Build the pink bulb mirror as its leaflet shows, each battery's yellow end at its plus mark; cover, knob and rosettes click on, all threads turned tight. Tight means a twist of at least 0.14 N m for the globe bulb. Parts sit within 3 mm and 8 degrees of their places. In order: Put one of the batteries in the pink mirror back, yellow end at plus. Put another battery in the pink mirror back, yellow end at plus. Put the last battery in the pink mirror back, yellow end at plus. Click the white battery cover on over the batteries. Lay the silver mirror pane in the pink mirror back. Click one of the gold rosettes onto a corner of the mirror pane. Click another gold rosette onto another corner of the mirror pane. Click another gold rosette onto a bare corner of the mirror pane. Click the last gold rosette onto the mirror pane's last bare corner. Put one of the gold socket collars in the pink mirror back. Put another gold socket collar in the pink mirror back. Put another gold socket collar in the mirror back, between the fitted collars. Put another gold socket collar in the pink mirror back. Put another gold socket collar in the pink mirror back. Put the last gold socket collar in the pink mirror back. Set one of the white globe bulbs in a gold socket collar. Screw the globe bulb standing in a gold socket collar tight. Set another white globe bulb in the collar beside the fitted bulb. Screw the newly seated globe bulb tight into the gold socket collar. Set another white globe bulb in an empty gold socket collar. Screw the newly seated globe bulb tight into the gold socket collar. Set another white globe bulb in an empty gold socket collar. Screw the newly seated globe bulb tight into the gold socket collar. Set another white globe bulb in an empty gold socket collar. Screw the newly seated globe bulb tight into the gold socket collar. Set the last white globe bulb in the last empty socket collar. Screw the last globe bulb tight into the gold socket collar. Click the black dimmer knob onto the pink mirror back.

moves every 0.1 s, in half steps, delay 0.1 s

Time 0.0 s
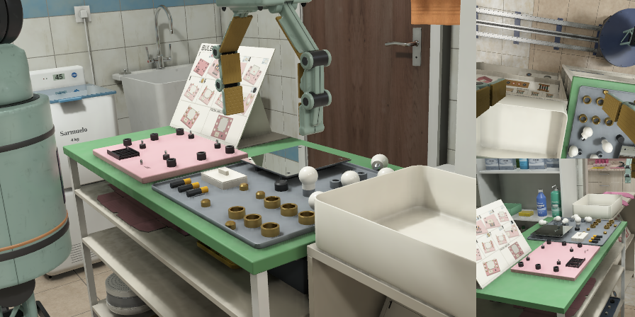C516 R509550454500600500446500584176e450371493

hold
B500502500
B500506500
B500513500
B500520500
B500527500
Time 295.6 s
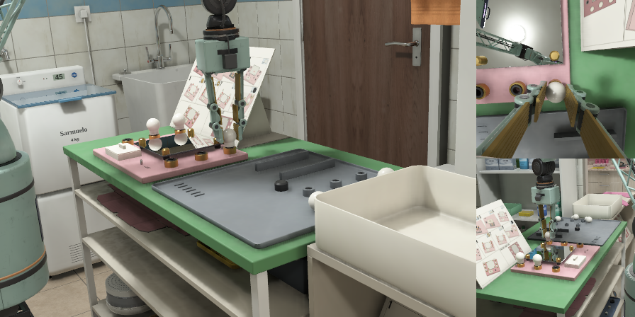C516 R489592623500600500594500533037e419413614

R498500500500582500500
R498502500502584500500
R498502500502584500500
R498502500500584500500
R498502500500584500500
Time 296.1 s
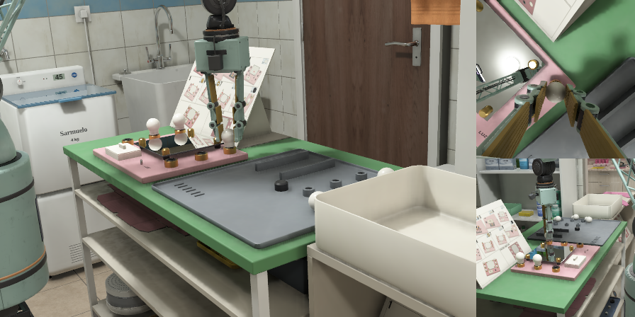C516 R489592623500600500588500453037e419413614

R498502500500584500500
R498502500502584500500
R498502500500582500500
R498502500500562500500
R498500500500530500500
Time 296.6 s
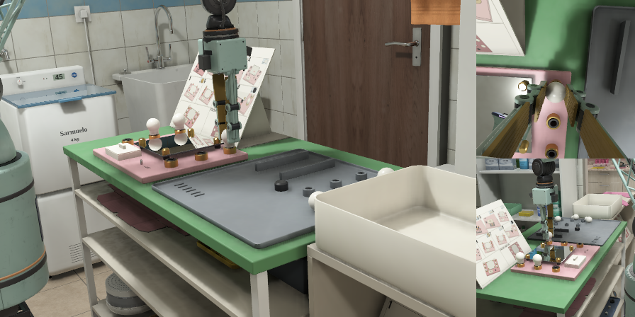C516 R489592623500600500541500409037e419413614

hold
hold
R500500500500500500500
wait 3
R500500500500500500515
hold
R498502500500502500500
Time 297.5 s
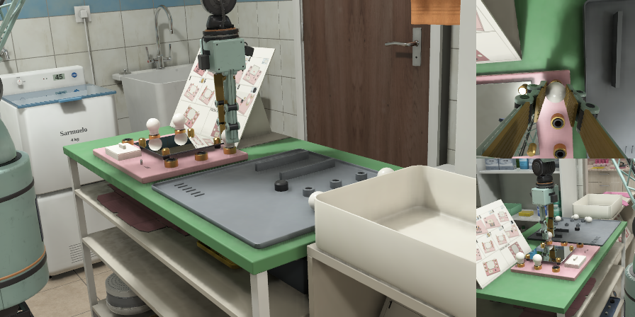C516 R489592623501600500535500406038e419413614

hold
hold
hold
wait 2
R500480500
R500460500500500500494
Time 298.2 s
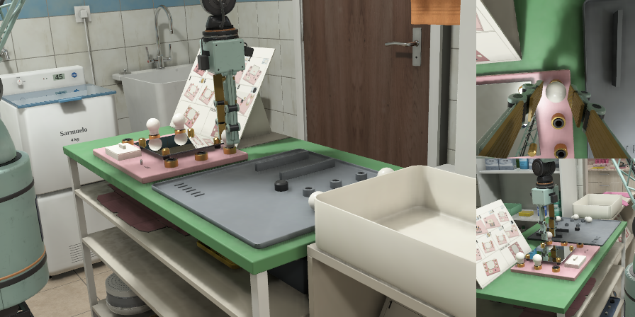C516 R489592623500600500534500406052e418413614

R503438495498490500500
R509434492494478501500
R515452485488456500500
R521480480484438501500
R526500477480430500500
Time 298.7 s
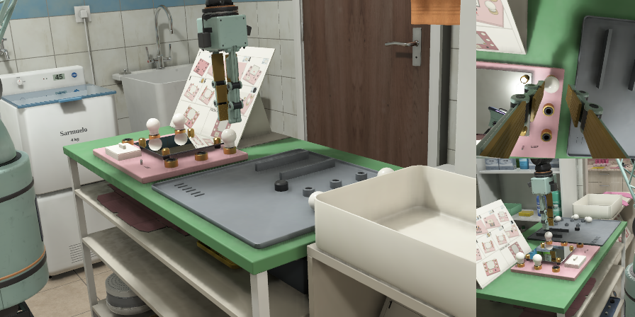C516 R491579621502600495554495416046e410408614

R526500475480428500500
R526498475480428500500
R526500475478430502500
R526500477476430505500
R526498477476430505500
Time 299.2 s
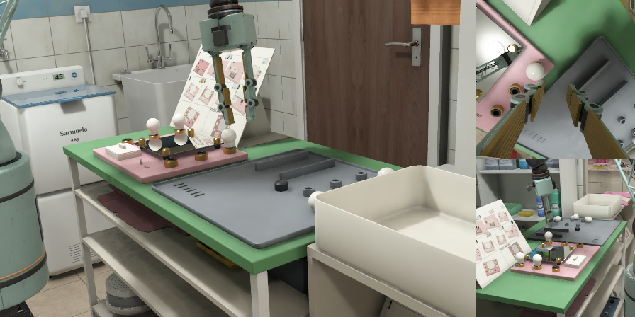C516 R498579614508598479596487475046e412410617

R526498475477430507500
R524498475475430507500
R526500477473432509500
R526498477474432511500
R526498477474432511500
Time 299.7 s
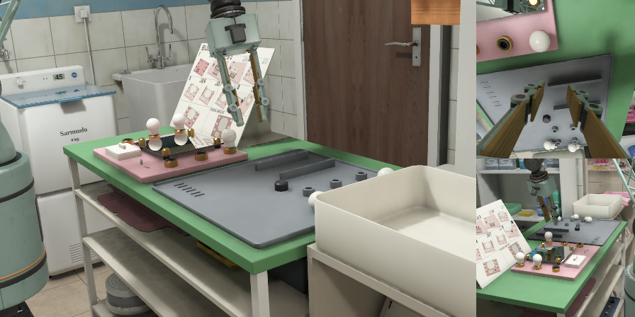C516 R505578607516593468592497539046e414411619

R524498475474434511500
R526500475472434514500
R528500474470434516500
R526498475470434516500
R524498477470434516500
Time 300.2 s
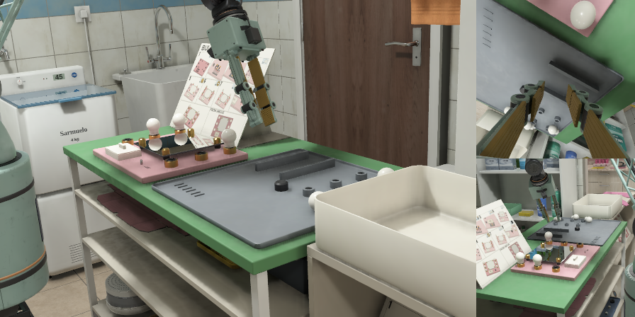C516 R512578600526588459551523583046e417413620

R526498475469434518500
R526498475467436519500
R526498475467438519500
R526498477467438519500
R528500474467438521500
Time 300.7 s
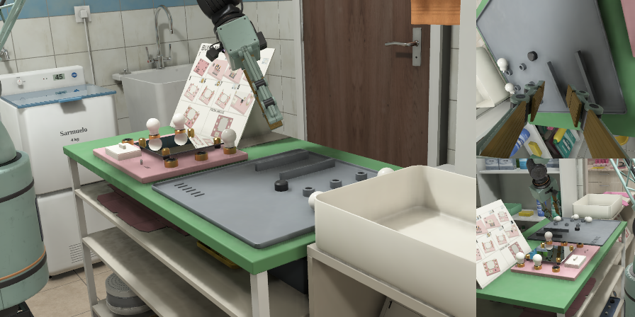C516 R518578594535582454498549587046e419414620

R526498475467438521500
R526498475465438521500
R526498475465440521500
R526498475463442521500
R526498475463442521500
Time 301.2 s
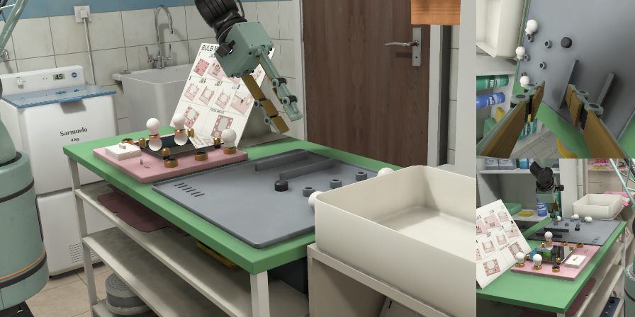C516 R525578587545576453440565547046e422416617

R528498476461440522500
R527498472461440522500
R525498473461442522500
R526498475461444522500
R528500476459444522500
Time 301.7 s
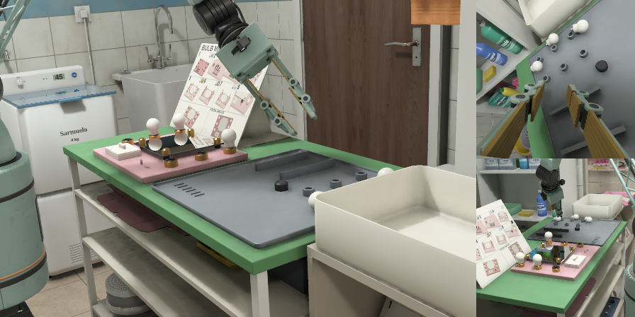C516 R532577581553571454418556491046e424417613

R528500474459444522500
R528498474459444520500
R527496472459444520500
R528498474457444521500
R528498474457446521500
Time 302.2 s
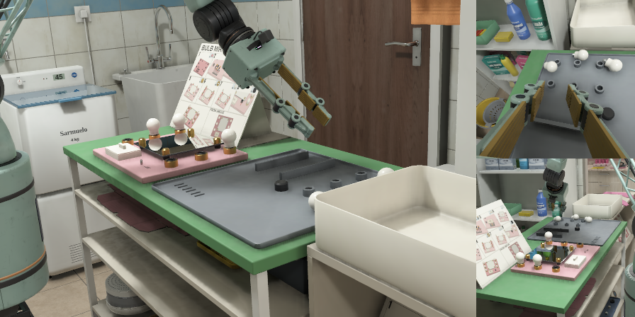C516 R540577573562567459432519429046e428419606

R528498474457446519500
R531502472459448518500
R548522464466456515500
R566546461475470509500
R572560460487484505500
